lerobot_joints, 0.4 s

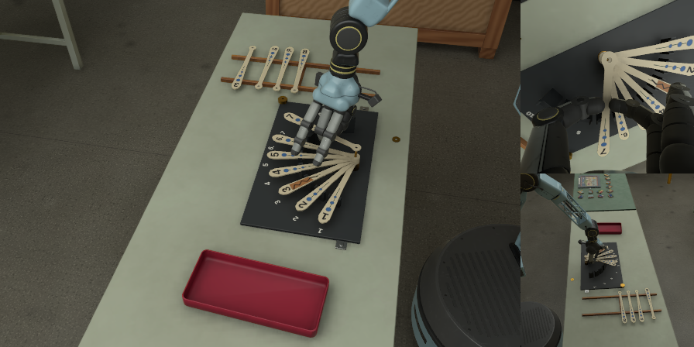R joints 26 29 16 120 -1 29 -59, 625 -94 71, 9 11 -99, 68 72 14, 5, tips 0 -16 158, 30 110 169, 0 12 161, -30 113 166. Torso joints 506. Camera 855 937 1008, -3 -70 -71, -100 8 -4
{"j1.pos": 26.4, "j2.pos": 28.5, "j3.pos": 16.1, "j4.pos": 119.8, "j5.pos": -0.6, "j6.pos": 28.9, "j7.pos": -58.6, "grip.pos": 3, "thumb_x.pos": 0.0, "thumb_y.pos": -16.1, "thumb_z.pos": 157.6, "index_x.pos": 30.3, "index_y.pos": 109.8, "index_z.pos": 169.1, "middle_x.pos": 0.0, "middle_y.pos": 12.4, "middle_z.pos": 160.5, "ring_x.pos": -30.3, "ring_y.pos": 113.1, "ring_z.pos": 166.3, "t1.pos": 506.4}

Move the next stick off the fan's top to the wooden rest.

{"j1.pos": 26.7, "j2.pos": 28.3, "j3.pos": 16.1, "j4.pos": 119.7, "j5.pos": -0.5, "j6.pos": 29.3, "j7.pos": -58.5, "grip.pos": 0, "thumb_x.pos": 0.0, "thumb_y.pos": -12.6, "thumb_z.pos": 155.7, "index_x.pos": 30.3, "index_y.pos": 108.4, "index_z.pos": 170.1, "middle_x.pos": 0.0, "middle_y.pos": 4.6, "middle_z.pos": 156.3, "ring_x.pos": -30.3, "ring_y.pos": 101.1, "ring_z.pos": 173.7, "t1.pos": 506.4}
